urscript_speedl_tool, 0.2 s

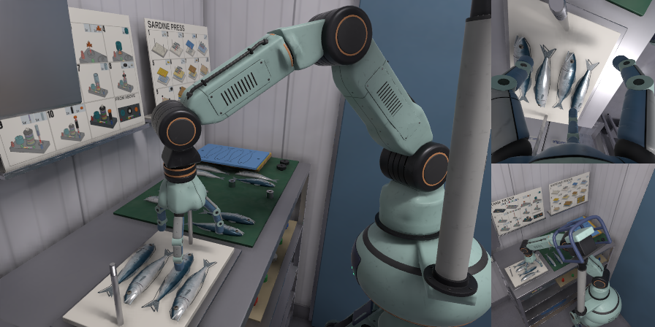R -109 384 555, 3 99 11, 85 3 -52, 130, tips 0 -73 148, 63 37 148, -64 36 148. Base. Camera 1381, 1 36 93, 100 -4 0

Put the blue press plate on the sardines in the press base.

speedl(in_tool([0.189, -0.182, -0.003, 0.15, 0.37, 1.21]), a=5)
rq_move(0)
set_thumb([0.000, 0.000, 0.000])
set_index([0.000, 0.000, 0.000])
set_middle([0.000, 0.000, 0.000])
set_base([0.000, 0.000, 0.00])
